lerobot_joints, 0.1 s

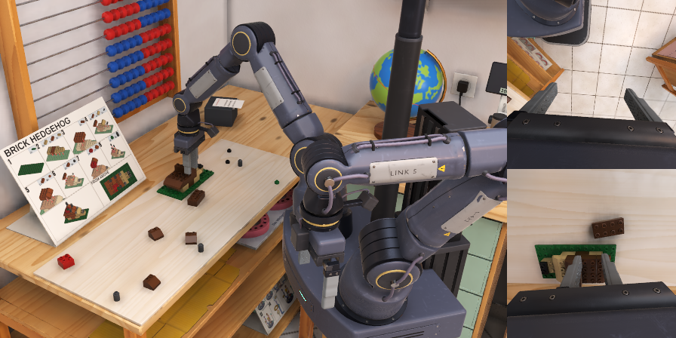R joints 46 29 -10 90 -10 46 -8, 323 -578 100, -1 0 -100, 63 78 0, 32. L joints -14 -22 -5 121 -22 85 13, 241 269 338, 0 0 -100, 0 100 0, 110. Torso joints 534. Base. Camera 564 1016 1021, -23 -83 -50, -97 26 1
{"right_j1.pos": 45.8, "right_j2.pos": 28.9, "right_j3.pos": -9.7, "right_j4.pos": 90.1, "right_j5.pos": -10.2, "right_j6.pos": 45.6, "right_j7.pos": -8.5, "right_grip.pos": 29, "left_j1.pos": -14.1, "left_j2.pos": -22.0, "left_j3.pos": -4.6, "left_j4.pos": 121.1, "left_j5.pos": -21.6, "left_j6.pos": 84.9, "left_j7.pos": 12.6, "left_grip.pos": 100, "t1.pos": 534.2, "forward.pos": 0.0, "left.pos": 0.0, "turn_left.pos": 0.0}

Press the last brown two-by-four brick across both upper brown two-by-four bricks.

{"right_j1.pos": 43.1, "right_j2.pos": 27.6, "right_j3.pos": -9.8, "right_j4.pos": 97.9, "right_j5.pos": -12.8, "right_j6.pos": 40.0, "right_j7.pos": -7.9, "right_grip.pos": 65, "left_j1.pos": -14.1, "left_j2.pos": -21.9, "left_j3.pos": -4.6, "left_j4.pos": 121.1, "left_j5.pos": -21.6, "left_j6.pos": 84.9, "left_j7.pos": 12.6, "left_grip.pos": 100, "t1.pos": 534.1, "forward.pos": 0.0, "left.pos": 0.0, "turn_left.pos": 0.0}
